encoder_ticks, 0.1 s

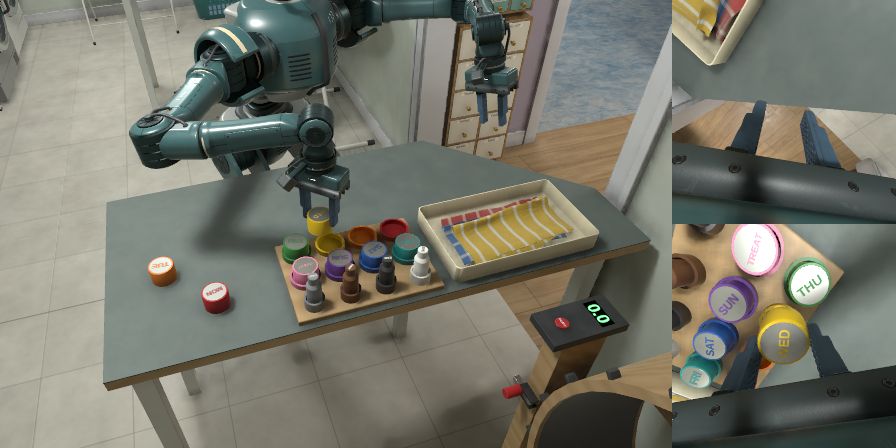R joints 92 66 -84 106 -88 98 -64, 434 -332 110, 0 -2 -100, -97 -23 0, 50. L joints 95 36 -82 91 83 -91 -38, 544 159 144, 24 -1 -97, -97 5 -25, 39. Torso joints 293. Base. Camera 1006 -916 822, -50 55 -67, 75 66 -2
3097,2801,1098,3253,1051,3168,1325,50,3124,2457,1110,3088,2989,1007,1614,39,293,0,0,2048

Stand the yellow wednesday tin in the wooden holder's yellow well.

3089,2771,1097,3248,1046,3160,1350,44,3124,2457,1110,3088,2989,1007,1614,39,293,0,0,2048
